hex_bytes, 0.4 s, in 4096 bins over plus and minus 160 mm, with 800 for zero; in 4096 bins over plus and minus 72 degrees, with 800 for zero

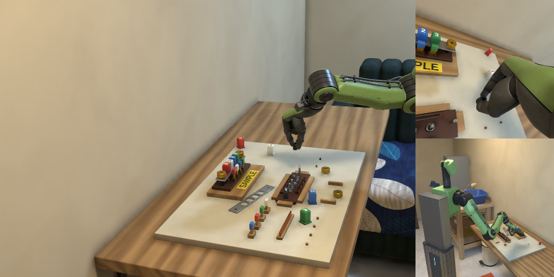R 228 560 1466, 6 100 6, -53 -2 85, 2, tips 15 35 124, 16 59 125, 6 43 69, -10 40 61. Base. Camera 1491, -2 34 94, 100 5 0

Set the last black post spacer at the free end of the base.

8C167590182386C775FE6800800800800800800800800800800800800800800800
